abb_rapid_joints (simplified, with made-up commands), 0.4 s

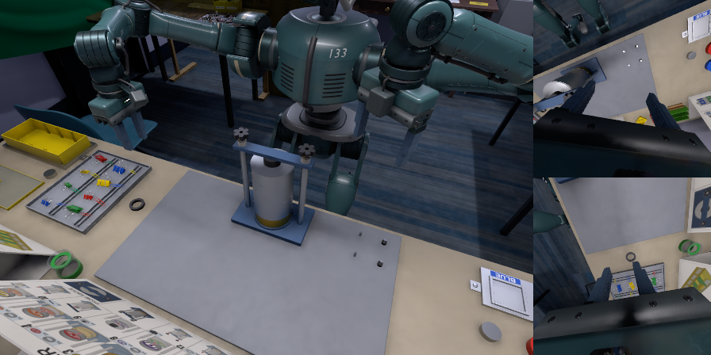R joints 123 55 -111 93 -71 94 -54, 473 -312 247, 1 1 -100, 100 0 1, 38. L joints 119 49 -85 105 -63 110 -152, 388 213 332, 0 -1 -100, 55 83 0, 90. Torso joints 347. Base. Camera 859 208 672, -64 -30 -70, -41 91 -2
T_ROB_R: MoveAbsJ [122.9,54.8,-111.4,93.0,-71.3,94.3,-54.2], v10, fine, tool0;
T_ROB_R: g_MoveTo 37.5;
T_ROB_L: MoveAbsJ [118.6,49.3,-84.6,105.4,-63.4,109.8,-151.9], v10, fine, tool0;
T_ROB_L: g_MoveTo 89.9;
Set_torso [347.5];
Set_base [0.0,0.0,0.0];

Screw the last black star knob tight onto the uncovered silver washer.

T_ROB_L: MoveAbsJ [118.3,52.8,-84.0,105.3,-64.4,112.1,-155.1], v80, fine, tool0;
Set_base [0.0,0.1,0.0];
